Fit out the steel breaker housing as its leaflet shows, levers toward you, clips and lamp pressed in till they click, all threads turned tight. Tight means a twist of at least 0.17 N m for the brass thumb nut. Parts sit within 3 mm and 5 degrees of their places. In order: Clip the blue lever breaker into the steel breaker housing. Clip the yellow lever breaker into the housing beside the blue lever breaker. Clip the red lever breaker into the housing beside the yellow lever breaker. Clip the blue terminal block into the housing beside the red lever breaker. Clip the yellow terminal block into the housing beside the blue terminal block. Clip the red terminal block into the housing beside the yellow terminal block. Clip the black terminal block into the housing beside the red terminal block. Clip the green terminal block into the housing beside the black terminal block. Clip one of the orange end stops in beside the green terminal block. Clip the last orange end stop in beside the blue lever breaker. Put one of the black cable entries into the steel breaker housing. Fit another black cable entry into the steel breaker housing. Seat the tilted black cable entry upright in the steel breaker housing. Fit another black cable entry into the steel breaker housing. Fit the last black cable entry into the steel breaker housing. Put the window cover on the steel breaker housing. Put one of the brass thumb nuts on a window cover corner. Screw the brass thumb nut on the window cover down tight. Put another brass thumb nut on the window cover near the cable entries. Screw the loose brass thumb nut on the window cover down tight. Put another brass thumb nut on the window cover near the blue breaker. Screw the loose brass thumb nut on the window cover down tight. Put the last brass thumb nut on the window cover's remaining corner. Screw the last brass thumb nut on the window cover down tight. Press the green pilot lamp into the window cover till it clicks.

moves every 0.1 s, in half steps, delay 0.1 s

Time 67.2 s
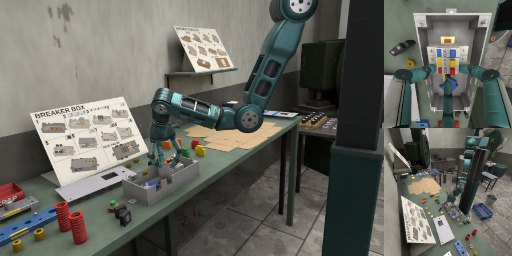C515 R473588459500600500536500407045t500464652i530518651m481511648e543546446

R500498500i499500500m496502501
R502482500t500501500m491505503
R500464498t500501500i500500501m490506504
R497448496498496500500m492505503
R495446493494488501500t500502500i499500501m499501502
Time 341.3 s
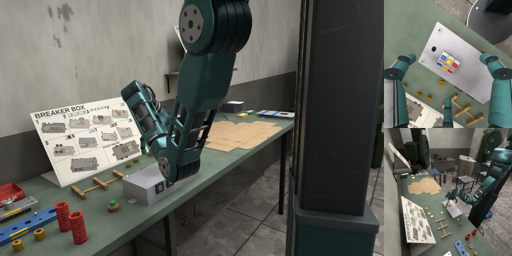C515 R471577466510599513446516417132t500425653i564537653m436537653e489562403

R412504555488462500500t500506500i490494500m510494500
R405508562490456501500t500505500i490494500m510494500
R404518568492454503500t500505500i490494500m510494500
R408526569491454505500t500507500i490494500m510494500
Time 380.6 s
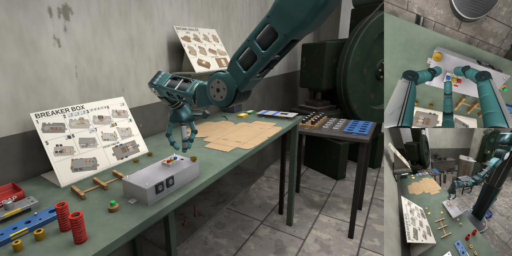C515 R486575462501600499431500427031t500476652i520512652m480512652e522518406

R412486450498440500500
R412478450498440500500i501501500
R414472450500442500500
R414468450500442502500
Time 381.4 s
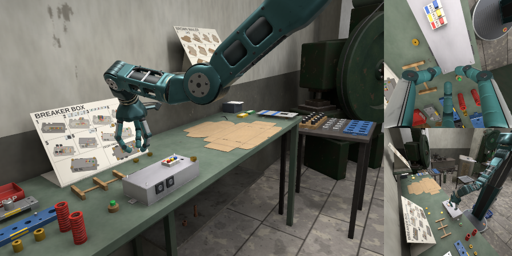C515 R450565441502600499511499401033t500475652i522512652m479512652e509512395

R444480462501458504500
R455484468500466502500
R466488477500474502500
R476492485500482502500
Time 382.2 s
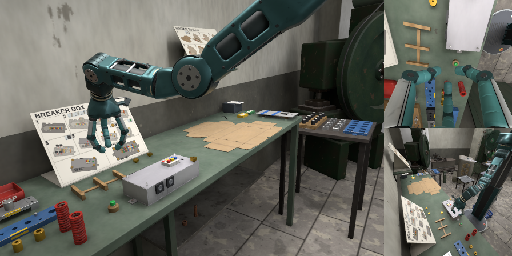C515 R436560432500600501544500410033t500475652i522513652m479512652e505509392

hold
hold
hold
R502498500
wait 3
B503500496
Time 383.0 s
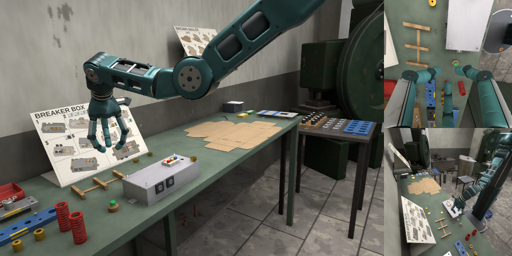C515 R437560432500600500544500410033t500475652i522513652m479512652e506510392

B514500486
B528499471
R495506507 B542498457
R492510514 B552498447
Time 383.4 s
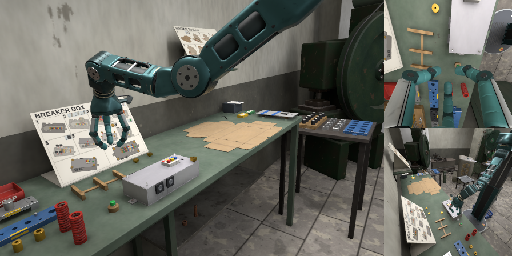C515 R436559443499600501539501408033t500475652i522513652m479512652e500510404

B560497441
B561497438
B559497440
B552497447
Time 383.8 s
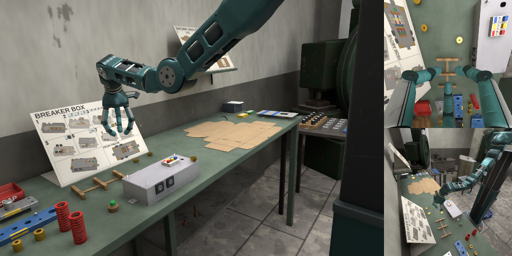C515 R432561485500600500522500402033t500475652i522512652m479512652e490510433

B542498456
B528499471
B513499488
R501494488
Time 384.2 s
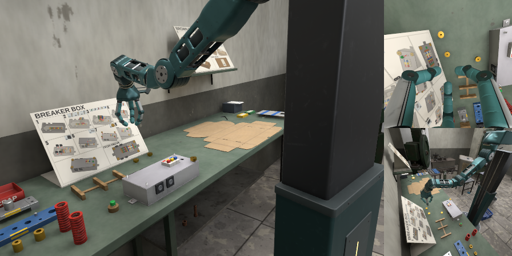C515 R435561511500600500511500401033t500475652i522513652m479512652e487510450

hold
hold
hold
hold
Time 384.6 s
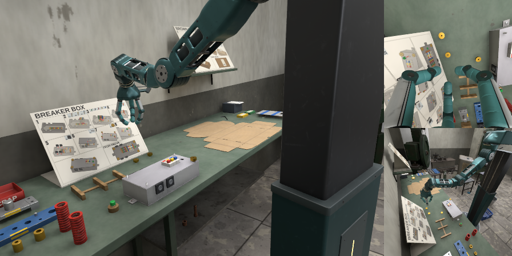C515 R435560509500600501511501401033t500475652i522513652m479512652e487510449

hold
hold
hold
B500500500
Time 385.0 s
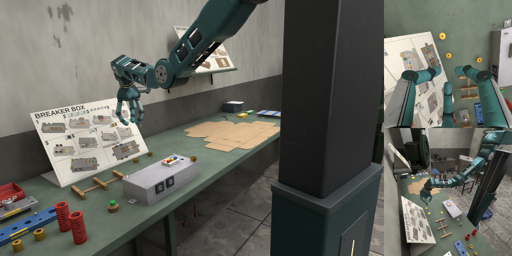C515 R435561510500600500511500401033t500475652i522513652m479512652e487510449

R502506499e500506500
R499520503e500520500
R499536503e500534500
R498546501e500542500
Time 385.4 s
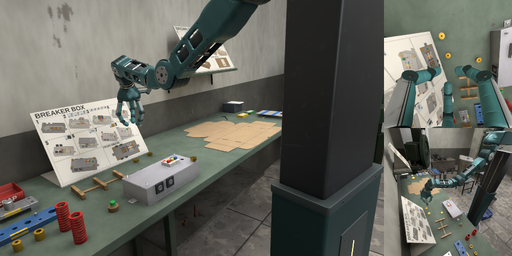C515 R435563510500600500511500401033t500475652i522513652m479512652e487513449

R499556498e502546499
R501552497e502546499
R502542499e500544500
R501540502e500542500
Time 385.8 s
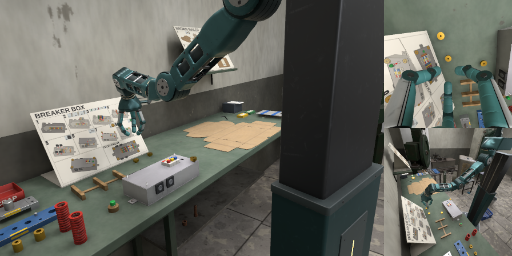C515 R435574510500600500511500401033t500475652i522513652m479512652e487523449

R501540502e500542500
R500540500e500542500
R500542500e500542500
R500542500e500542500
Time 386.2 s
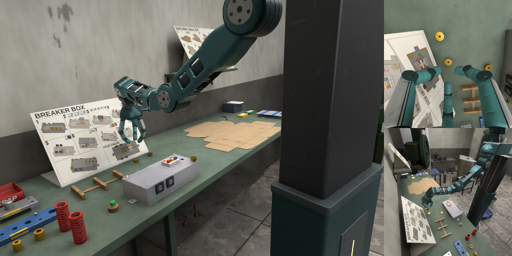C515 R435583510500600500511500401033t500475652i522513652m479512652e487532449

R500532500e498540501
R500518500e498530501
hold
hold
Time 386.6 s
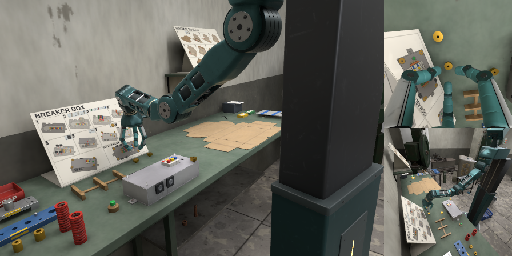C515 R435588510500600500511500401033t500475652i522513652m479512652e487538449

hold
hold
hold
hold
R500500500
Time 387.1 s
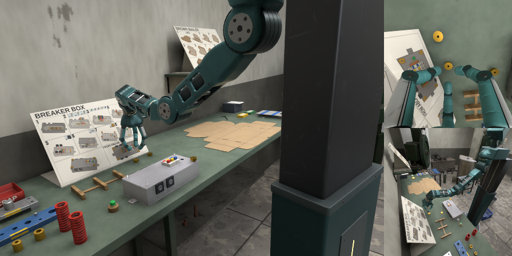C515 R435588510500600500511500401033t500475652i522513652m479512652e487538449

hold
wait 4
R499516498
R498532496500498500500
R497546495
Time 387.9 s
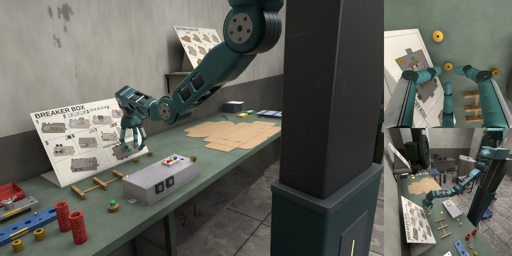C515 R435591509500600500511500401033t500475652i522513652m479512652e487538449

R498548496498498501500
R499544498
R500534500
R500524500
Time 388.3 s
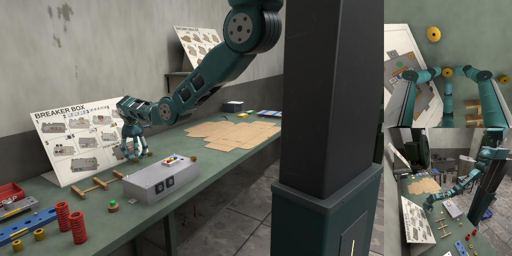C515 R435600509500600499512499401033t500475652i522513652m479512652e487538449

R500520500
hold
hold
R500500500
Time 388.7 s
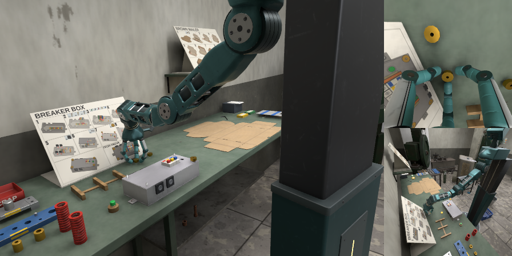C515 R435603509500600500512500401033t500475652i522513652m479512652e487538449

Rt500504500i496498500m503498500
hold
Rt500504500m504498500
Rt500504500i496498500m504498500
Rt500504500i496498500m504498500
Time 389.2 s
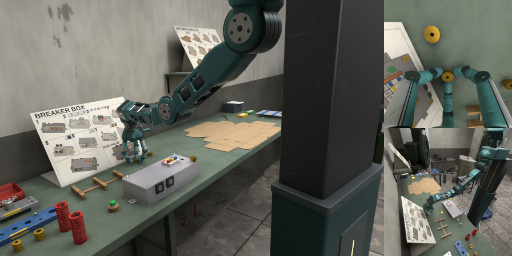C515 R435603509500600500512500401025t500479652i518511652m482510652e487538449

Rt500505500i496498500m504498500
Rt500499500i499499500m499500500
Rt500503498i496498498m504498498
Rt500506497i492495496m509495496
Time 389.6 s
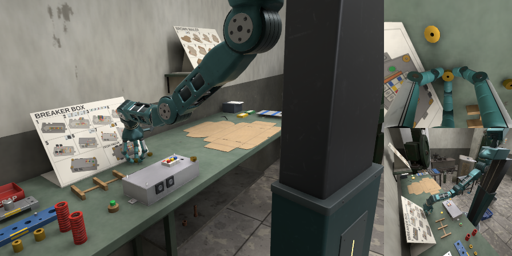C515 R435603509500600500512500401022t500481653i516509653m483510653e487538449

Ri493496496m508495496
hold
hold
R500490500
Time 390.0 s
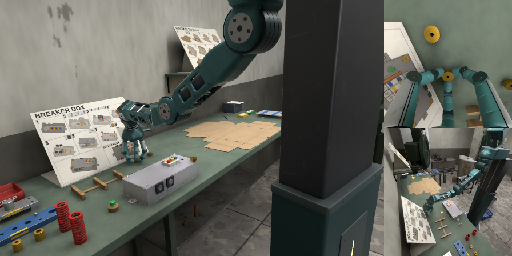C515 R435603509500600500512500401020t500482652i515509652m484509652e487538449

R500480500
R500472500
R500470500
R500472500
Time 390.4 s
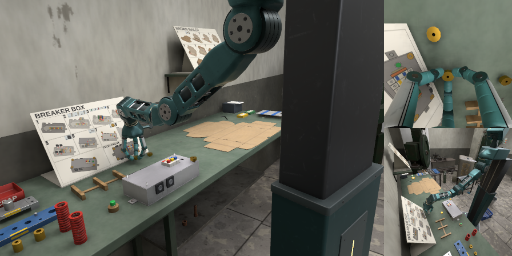C515 R435598509500600500512500401020t500482652i515509652m484509652e487538449

R500476500
hold
R500496500
hold
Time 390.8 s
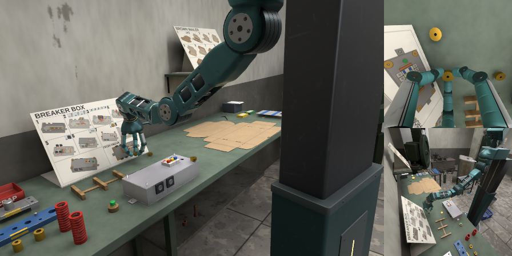C515 R435595509500600500512500401020t500482652i515509652m484509652e487538449

hold
R500482500
R498466496500498500500
R492466480500492500500
R488480461499484498500
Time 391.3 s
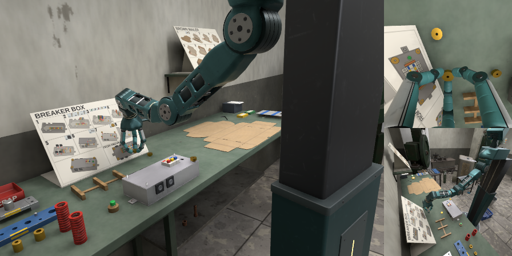C515 R434590508500600500515500401020t500482652i515509652m484509652e487539448

R486492451499480498500
R486498453497480499500
R488502461497484499500
R493504474498488501500
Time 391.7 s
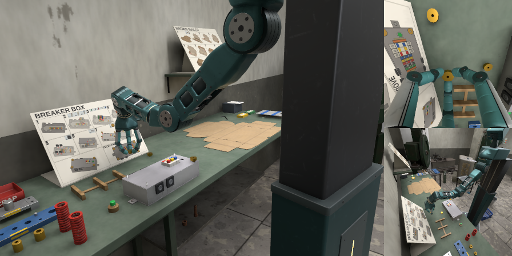C515 R431589498501600499528499404020t500482652i515509652m484509652e488543443

R497502486
hold
R500500500
hold
hold
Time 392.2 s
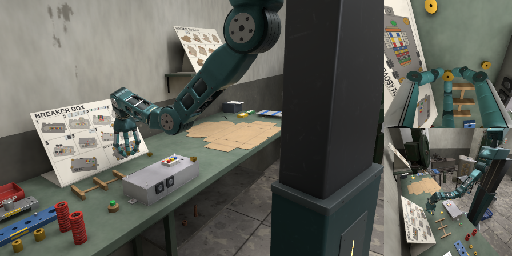C515 R431589496500600498530498405020t500482652i515509652m484509652e488544442

R500492500e500492500
R500478500e500478500
R500462500e500464500
R502450499e498456501
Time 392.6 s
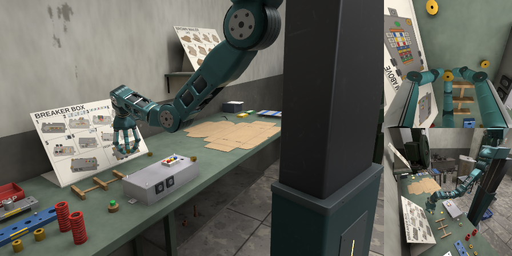C515 R431585496500600498530498405020t500482652i515509652m484509652e488540442

R502444499e498452501
R500448500e498452501
R500454500e498454501
R500456500e500456500
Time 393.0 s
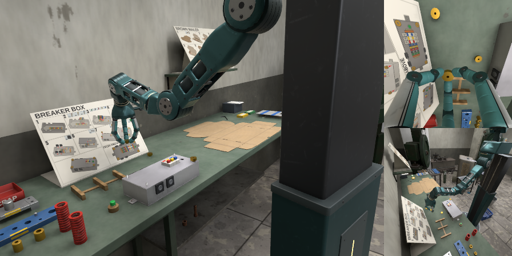C515 R431574496500600498530498405020t500482652i515509652m484509652e488530442

R500456500e500456500
R500456500e500456500
R500458500e500456500
R500462500e500458500
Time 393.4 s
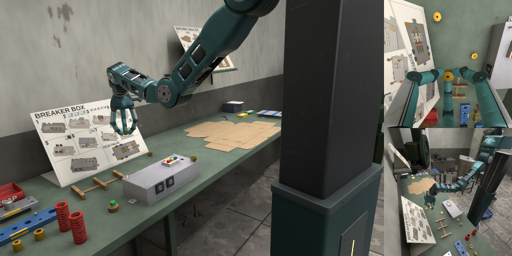C515 R431565496500600498530498405020t500482652i515509652m484509652e488521442

R500474500i494495497m506495496e502462499
R500488500i494495497m506495496
Ri494495497m506495497
Ri494495497m506495497
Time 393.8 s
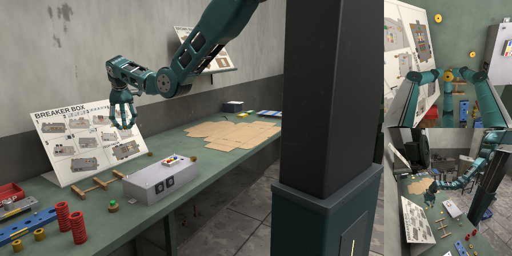C515 R431562496500600498530498405020t500482652i515509652m484509652e488516442

Ri495495497m506495497
Ri495495497m506495497
Ri495495497m506495497 B499500500
Ri494495497m506495497 B490500500
Ri494495497m506495497 B475500500
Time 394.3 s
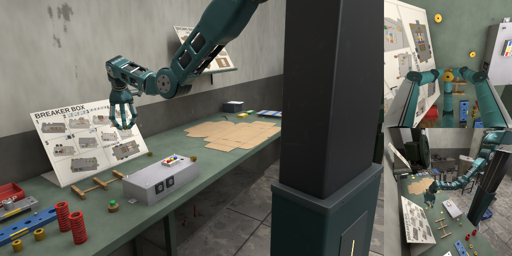C515 R431562496500600498530498405020t500482652i515509652m484509652e489516441

Ri495495497m506495497 B460500499
Ri495495497m506495497 B453500499
Ri495495497m506495497 B455500499
Ri495495497m506495497 B466500500
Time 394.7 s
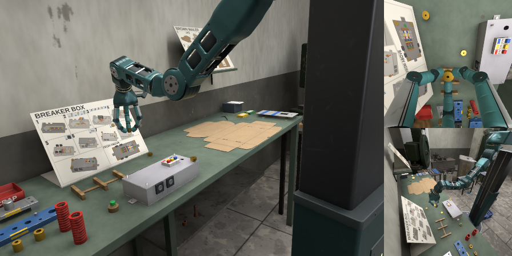C515 R441561483500600498530498405020t500482652i515509652m484509652e500516427

Ri494495497m506495497 B483500500
Ri494495497m506495497
Ri495495497m506495497
Rt500506497i495495497m506495497
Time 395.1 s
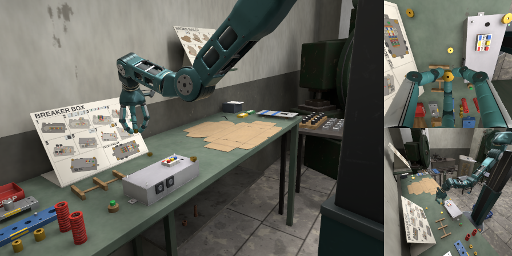C515 R445561477500600499530499405020t500482652i515509652m484509652e502516423

Ri495495497m506495497
Ri495495497m506495497
Ri494495497m506495497
Ri494495497m506495497
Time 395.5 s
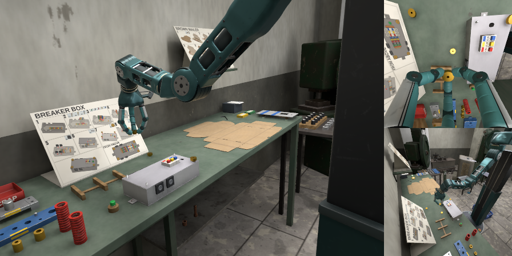C515 R445561478500600498530499405020t500482652i516509652m484509652e502516424

Ri494495497m506495497
Ri494495497m506495497
Ri494495497m506495497
R502500490500496500500i494495497m506495497
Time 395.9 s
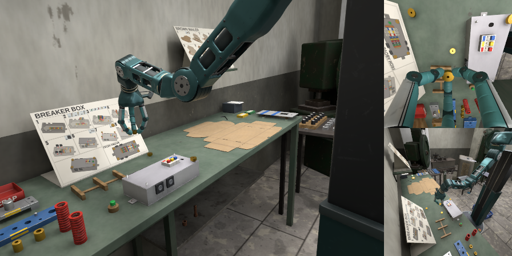C515 R445562478500600498530498405020t500482652i516509652m484509652e502516424

R501508477500490500500i494495497m506495497
R499518460500482500500i494495497m506495497
R496528446500476500500i494495497m506495497
R497536429502468499500i494495497m506495497
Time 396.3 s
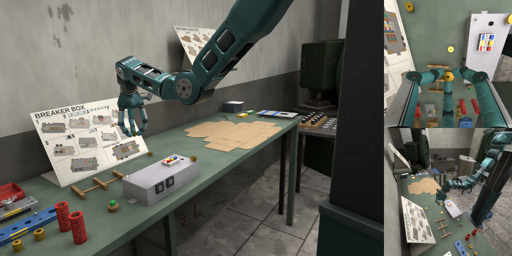C515 R445564472500600498539498408020t500482652i516509652m484509652e505521419

R497542413500462500500i494495497m506495497
R499542408501460502500i494495497m506495497
R501540411501462502500i494495497m506495497
R503534424501466502500i494495497m506495497
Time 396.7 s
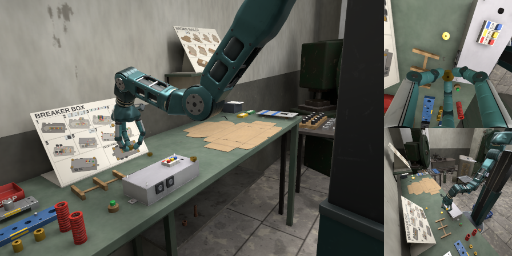C515 R444573455500600500562499422020t500482652i516509652m484509652e512530408

R501528438500472500500i494495497m506495497
R500522453500478500500i494495497m506495497
R500516466498484501500i494495497m506495497
R500510479498490501500i494495497m506495497
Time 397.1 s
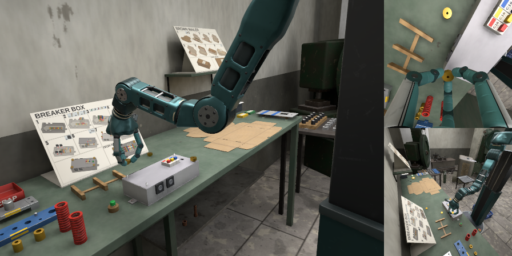C515 R445578442500600501576500435020t500482652i516509652m484509652e517534403

R500504491i494495497m506495497
Ri494495497m506495497
Ri494495497m506495497
Ri494495497m506495497
Ri494495497m506495497
